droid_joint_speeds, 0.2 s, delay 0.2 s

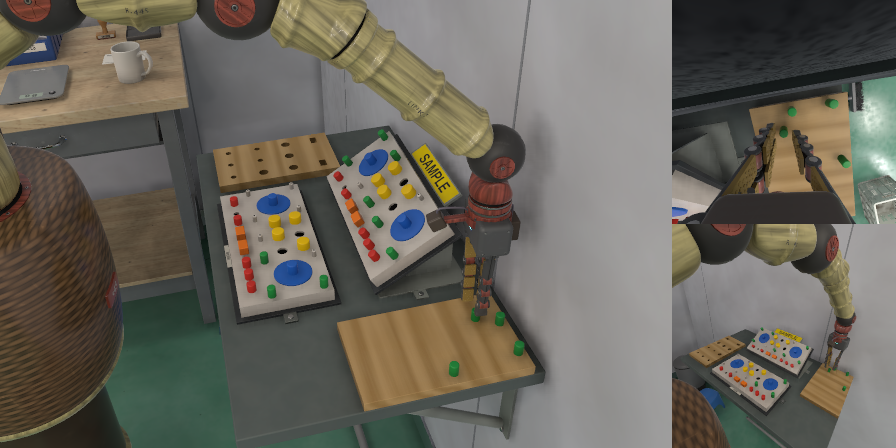R joints 1 62 22 47 0 48 -3, 797 -7 67, -1 0 -100, 4 -100 0, 26. Torso joints 430. Base. Camera 547 -825 848, 2 80 -60, 100 -6 -4

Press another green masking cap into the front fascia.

[0.00, 0.09, -0.01, -0.05, 0.00, -0.02, 0.00, 0.80, 0.000, 0.000, 0.000, 0.00]
